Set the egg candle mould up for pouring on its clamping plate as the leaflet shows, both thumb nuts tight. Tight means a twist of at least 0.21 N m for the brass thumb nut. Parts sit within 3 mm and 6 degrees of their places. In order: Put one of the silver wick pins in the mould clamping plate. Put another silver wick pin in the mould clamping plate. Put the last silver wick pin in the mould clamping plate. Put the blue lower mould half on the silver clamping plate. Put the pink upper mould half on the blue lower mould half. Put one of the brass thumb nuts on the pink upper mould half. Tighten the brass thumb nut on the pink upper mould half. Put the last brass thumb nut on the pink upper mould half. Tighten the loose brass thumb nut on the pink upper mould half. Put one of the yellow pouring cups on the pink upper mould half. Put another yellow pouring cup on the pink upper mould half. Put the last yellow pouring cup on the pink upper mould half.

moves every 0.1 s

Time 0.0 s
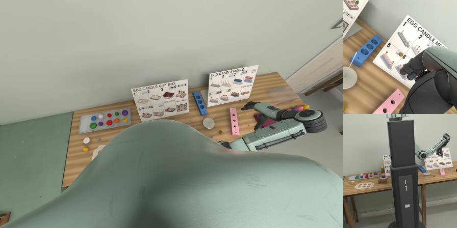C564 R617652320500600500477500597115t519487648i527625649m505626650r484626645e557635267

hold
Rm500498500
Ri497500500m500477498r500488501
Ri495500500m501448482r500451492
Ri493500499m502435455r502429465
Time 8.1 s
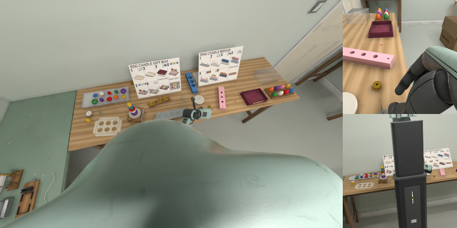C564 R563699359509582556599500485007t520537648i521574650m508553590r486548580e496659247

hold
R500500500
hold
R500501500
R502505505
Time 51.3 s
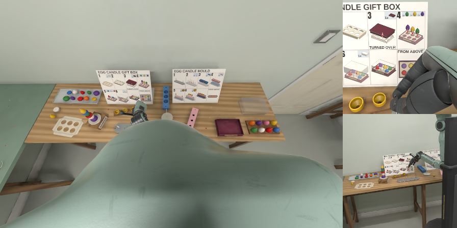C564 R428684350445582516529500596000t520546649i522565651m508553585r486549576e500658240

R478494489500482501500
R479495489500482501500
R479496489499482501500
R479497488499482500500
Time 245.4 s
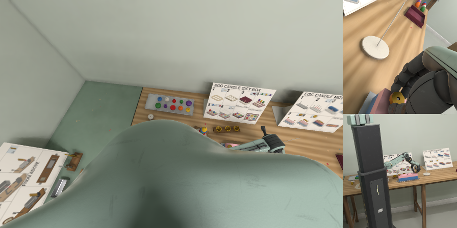C564 R650691278500600501597500474018t519536648i531572649m508574649r487551567e538649258

R500500500499533500500
R500500500499534501500
R500500500500535501500
R499500500500537500500
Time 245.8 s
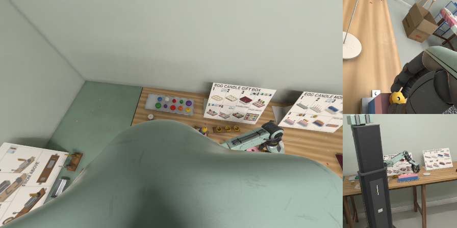C564 R650691278500600501571501429017t519536648i531572649m508574649r487551567e545644266

R499500500499537500500
R500500500499534501500
R500500500500531501500
R499500500500529501500
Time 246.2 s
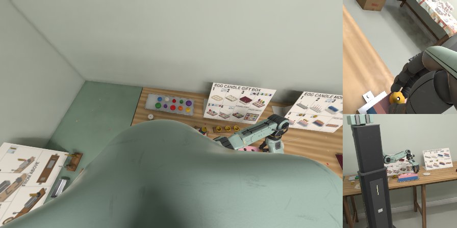C564 R650691278500600500525500403017t519537648i531572649m508574649r487551567e558633273

R499500500500527501500t504518495r499501500
R499500500500523501500
R499499500500516500500
R499499500500508500500t503516495i499491497m499492497
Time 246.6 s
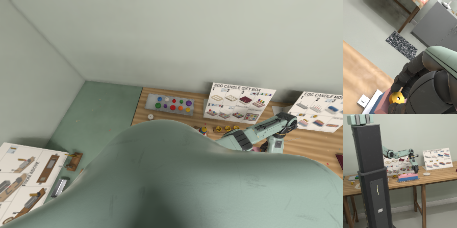C564 R650691278500600500491500400017t520537648i531572649m508574649r486552567e569621277

Rt503512497i499493498m499494498
Rt503514496i499492498
Rt503516496i498491498m500493498
Rt501510498i499494499m500496499
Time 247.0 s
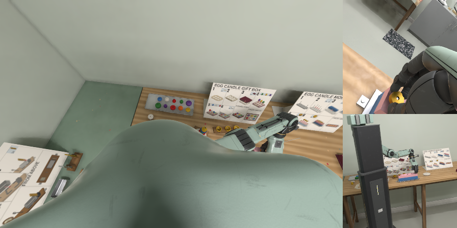C564 R650691278500600500489500401017t520537648i532572650m507573649r486552567e570619277

R500500500500499500500t500502500i500499500m500499500
R500500500500496500500t500499500i500500499m500501500
R500500500500490500500i500501499
R500501501500483500500t500499499i500501499m500501499
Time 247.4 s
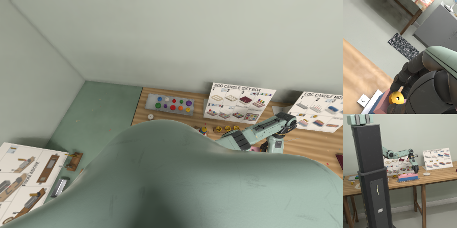C564 R650691278499600500500500400021t521534649i532574650m507574649r486552567e568623276

R500500501500476500500i500501500m500502500
R500500500500472500500t499496500i499504500m500505500
R500500500501470499500t499493500i500510500m500508500r500498505
R500500500501467499500t499494500i499510500m501507500r500499506
